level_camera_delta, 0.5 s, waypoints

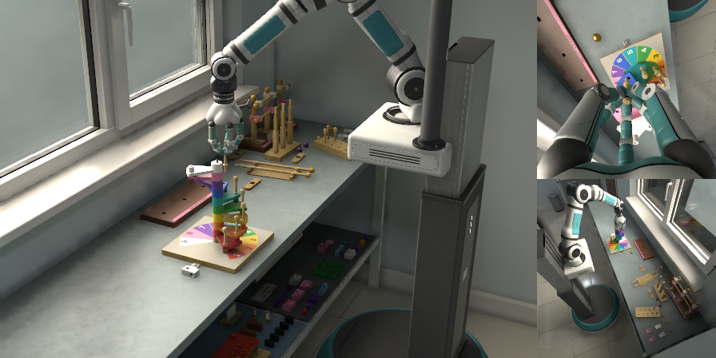R -126 860 2111, 0 100 0, -22 0 -98, 9, tips 0 -11 146, 12 -4 147, 8 11 147, -8 11 146, -11 -3 147. Base. Camera 1865, 0 41 91, 100 0 0

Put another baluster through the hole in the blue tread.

R493506486499498500491t500508496i487503492m493488492r507490494l512505493 B500500500
